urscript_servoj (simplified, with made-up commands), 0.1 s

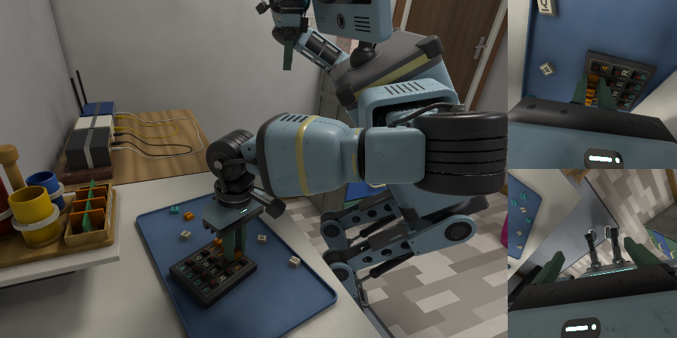R joints 154 2 -65 87 120 -114 98, 363 36 326, 0 0 -100, 0 -100 0, 110. L joints 22 107 5 109 102 -76 164, 429 495 40, 0 1 -100, 59 81 1, 19. Torso joints 269. Base. Camera 341 932 467, 11 -87 -48, -99 -14 2
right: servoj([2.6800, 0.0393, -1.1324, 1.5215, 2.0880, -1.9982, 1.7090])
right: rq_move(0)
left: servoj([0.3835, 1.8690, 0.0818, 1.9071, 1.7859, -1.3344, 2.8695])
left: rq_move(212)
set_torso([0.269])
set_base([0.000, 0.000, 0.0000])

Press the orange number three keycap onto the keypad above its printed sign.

right: servoj([2.6793, 0.0368, -1.1340, 1.5162, 2.0859, -1.9990, 1.7054])
left: servoj([0.3570, 1.8677, 0.0859, 1.9039, 1.7803, -1.3175, 2.8693])
left: rq_move(226)
set_base([0.000, 0.000, -0.0001])
